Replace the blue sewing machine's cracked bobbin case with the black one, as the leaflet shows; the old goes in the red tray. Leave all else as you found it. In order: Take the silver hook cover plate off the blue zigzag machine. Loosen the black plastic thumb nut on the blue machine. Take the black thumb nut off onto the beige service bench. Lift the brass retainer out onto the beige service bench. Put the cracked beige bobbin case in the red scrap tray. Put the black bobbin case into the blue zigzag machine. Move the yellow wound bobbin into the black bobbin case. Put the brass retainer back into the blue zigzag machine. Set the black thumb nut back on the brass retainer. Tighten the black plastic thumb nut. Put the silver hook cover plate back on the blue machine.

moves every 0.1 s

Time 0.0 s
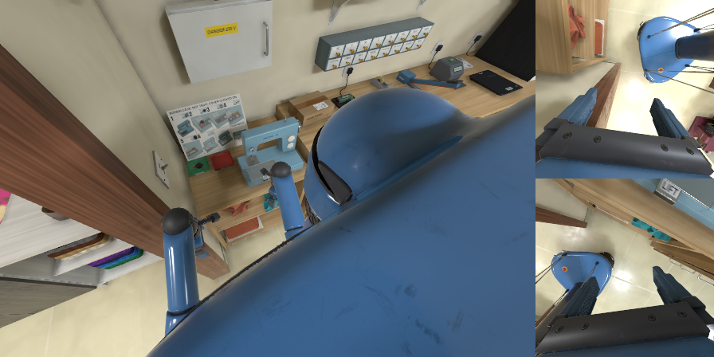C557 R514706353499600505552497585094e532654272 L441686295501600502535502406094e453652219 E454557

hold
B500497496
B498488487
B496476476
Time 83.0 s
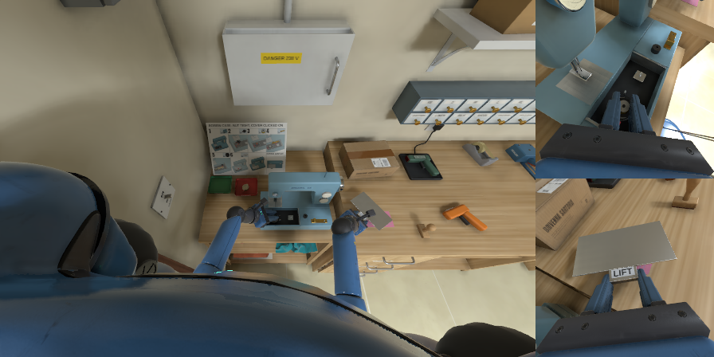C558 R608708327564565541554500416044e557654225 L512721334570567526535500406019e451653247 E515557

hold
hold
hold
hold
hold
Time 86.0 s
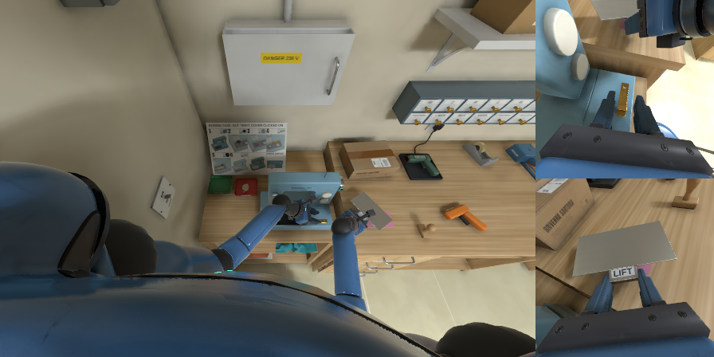C558 R608708327564565541554500416044e557654225 L559711327574567501501500400034e465652268 E515557

L501511500
L500510500
L500509500
L500506500
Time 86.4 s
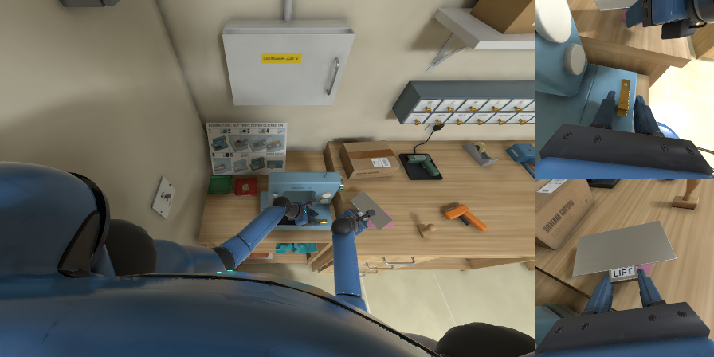C558 R608708327564565541554500416044e557654225 L560715327574567501501500400034e466652269 E515557

L500503499500500500466
L499502499
hold
L500501500
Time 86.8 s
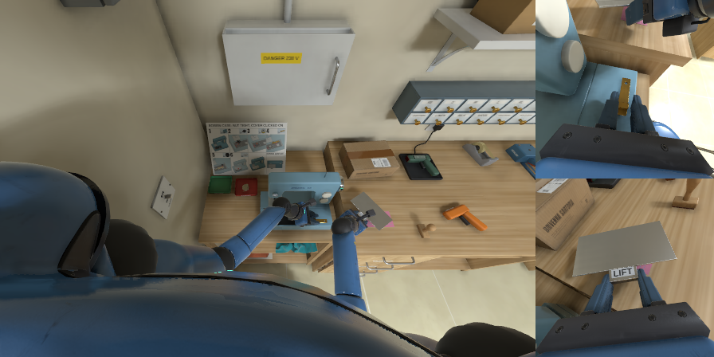C558 R608708327564565541554500416044e557654225 L560716327574567501501500400018e466652269 E515557

hold
L500500500
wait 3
L499497500
L496493500
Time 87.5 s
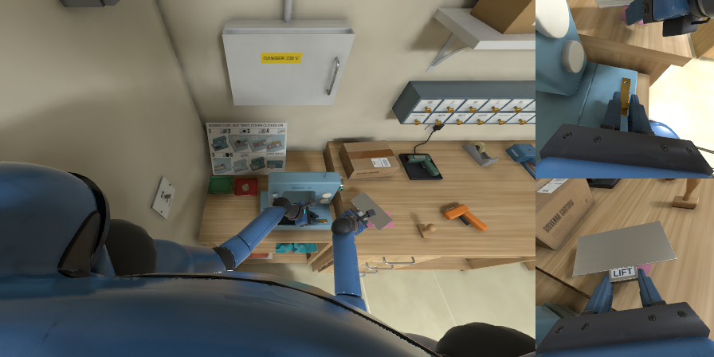C558 R608708327564565541554500416044e557654225 L560716327574567501501500400017e466652269 E515557

L488490500
L478489500
L466491502
L457495502
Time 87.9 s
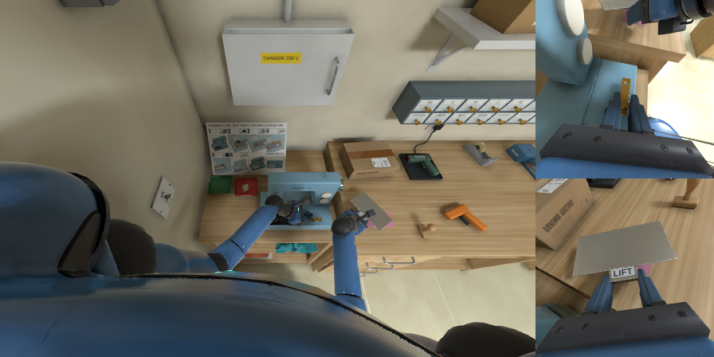C558 R608708327564565541554500416044e557654225 L550711328574567501501500400017e460653264 E515557

L453499503
L453502505
L457504507
L463505509
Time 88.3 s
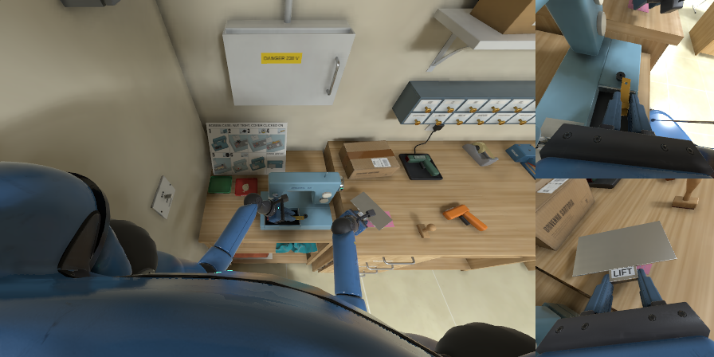C558 R608708327564564541554500416044e558654225 L530712330574567501501500400017e455654258 E515557

L473508510
L482510509
L490508506
L496505502
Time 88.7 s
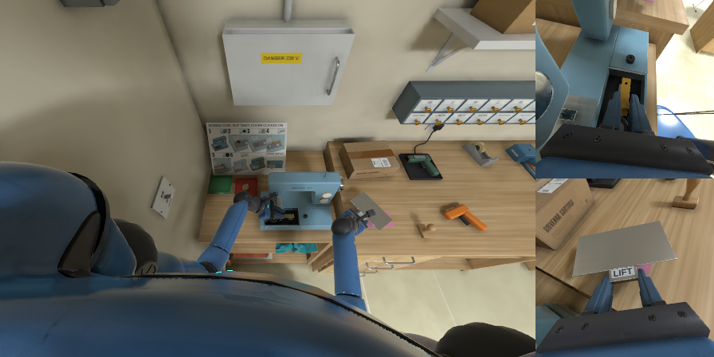C558 R608708327564565541554500416044e557654225 L521715333574567501501500400017e455654259 E515557

L499503501
hold
L500500500
hold
hold
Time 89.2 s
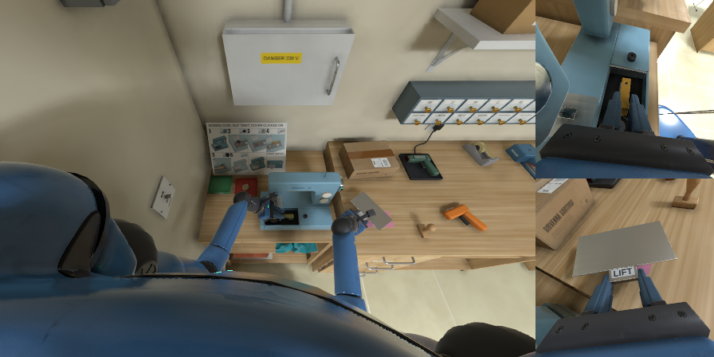C558 R608708327564565541554500416044e557654225 L520716333574567501501500400017e455654260 E515557

L500501500
L500503500
L500505500
L500506500
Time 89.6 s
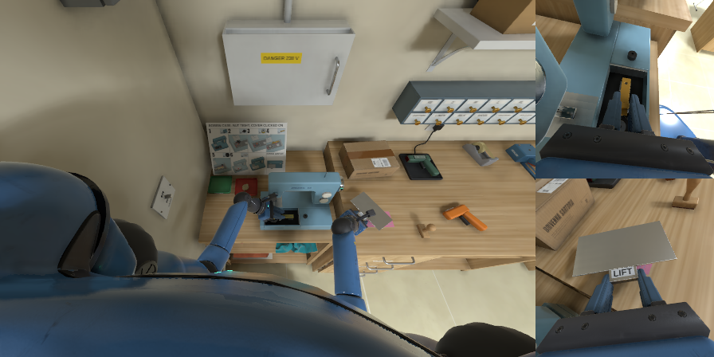C558 R608708327564565541554500416044e557654225 L520718333574567501501500400017e455654260 E515557

L500506500
L500507499500501500500
L500505500
L499503500
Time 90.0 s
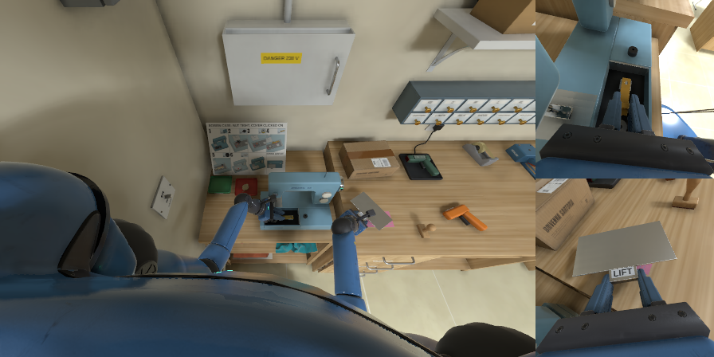C558 R608708327564565541554500416044e557654225 L521721333574567500500500400017e455654261 E515557

L499502500
L500501499
hold
hold
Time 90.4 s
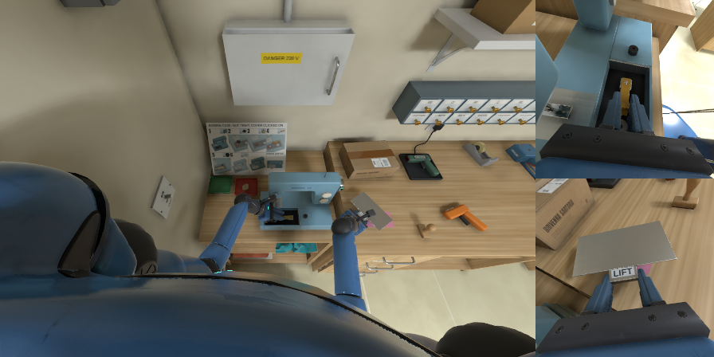C558 R608708327564565541554500416044e557654225 L520721333574567500500500400017e455654262 E515557

hold
L500501500500500500515
hold
hold
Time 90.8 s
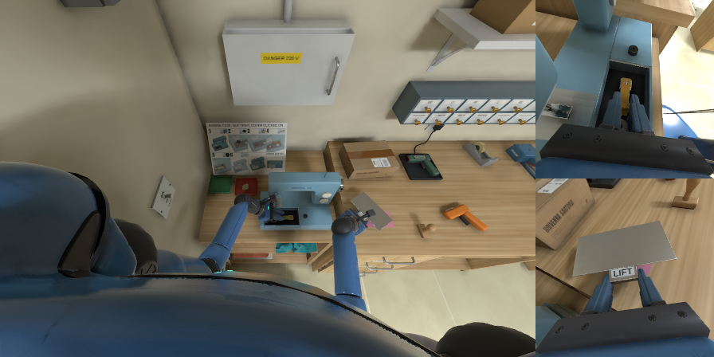C558 R608708327564564541554500416044e557654225 L521721334574567500500500400017e455654262 E515557

hold
hold
hold
L500497499
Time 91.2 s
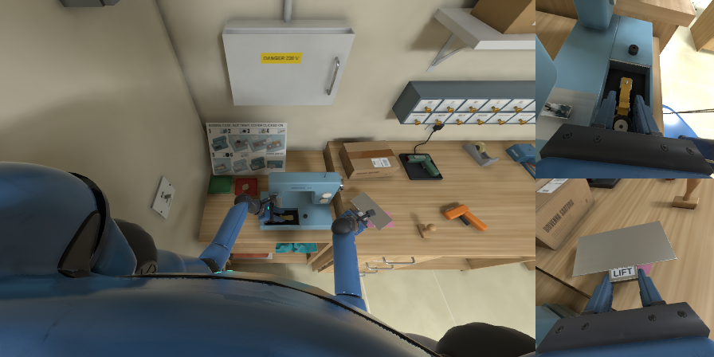C558 R608708327564565541554500416044e557654225 L521721333574567500500500400032e455654262 E515557

L500494499
L501490498500500501500
L504486497500500503500
L509484495500500507497
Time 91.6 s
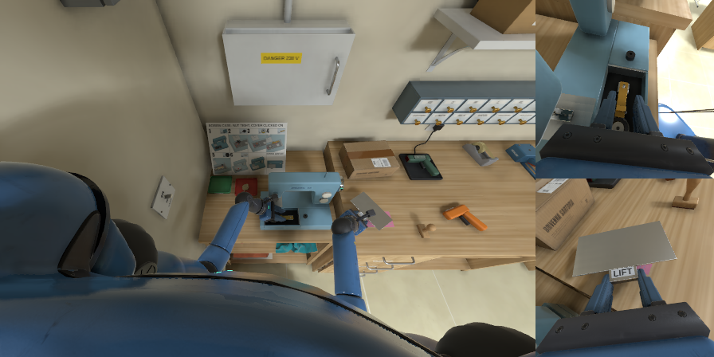C558 R608708327564564541554500416044e557654225 L522716332572570500500500400032e455654260 E515557

L514484493500500511500
L519487493500500514500
L522490494500500516500
L523492497500500517500
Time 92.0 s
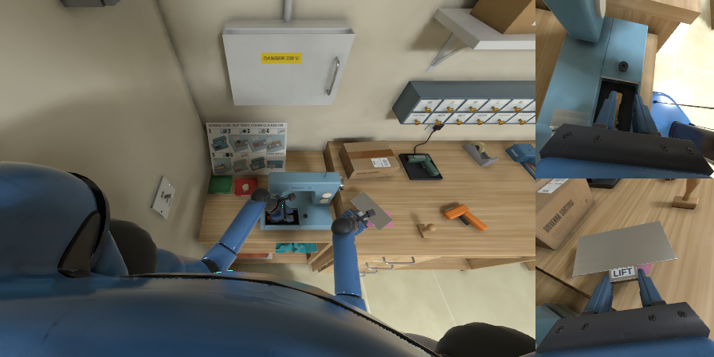C558 R608708327564564541554500416044e557654225 L531711330554584501501500400029e457654261 E515557

L524495500500500517500
L524498502500500516500
L523500503499500517500
L522500503499500517500
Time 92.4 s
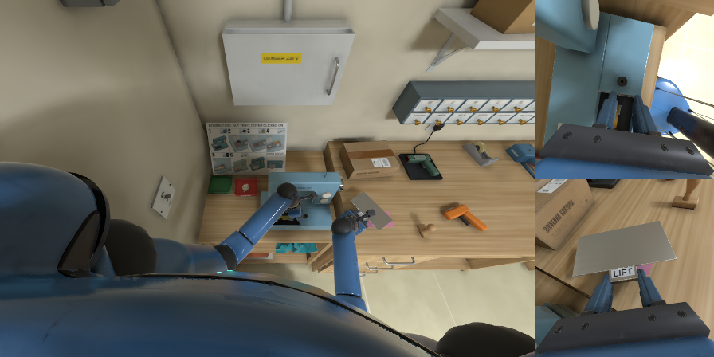C558 R608708327564564541554500416044e557654225 L541711331530595500501500400029e467651270 E515557

L520501503500500517500
L515502503500500516500
L510502503500500515500
L505502503500500512500
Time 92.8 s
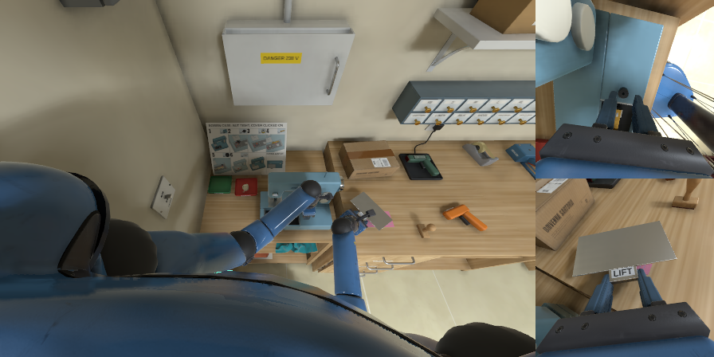C558 R607708327564565541554500416044e557654225 L547712332507600500501500400029e481646279 E515557

L502501502500500508500
L500501501500500505500
L500500500
L500500499
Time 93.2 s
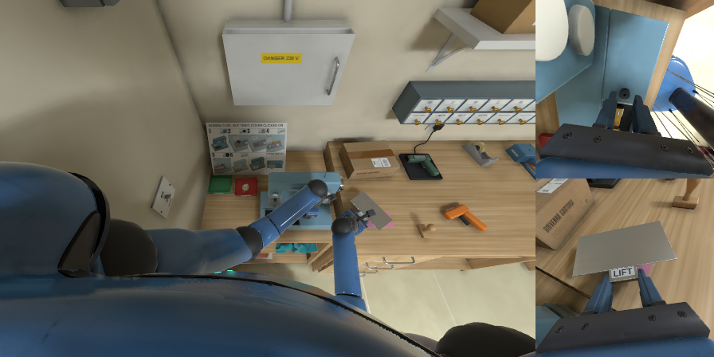C558 R608708327564565541554500416044e557654225 L547712333500600500501500400029e486643282 E515557

hold
hold
hold
L500503500
L500506500
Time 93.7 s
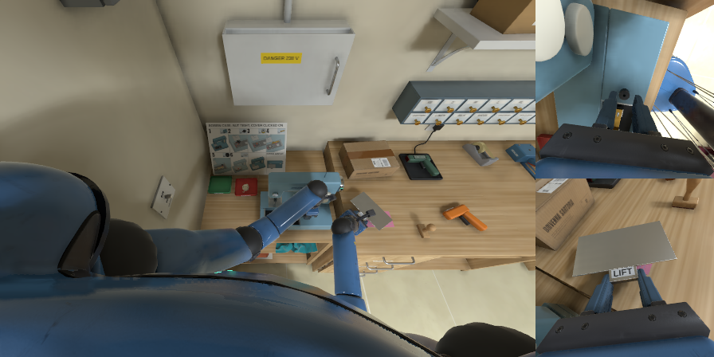C558 R608708327564565541554500416044e557654225 L547713333500600500501500400029e486643282 E515557

L500508500
L500509500
L500510500
L500509500
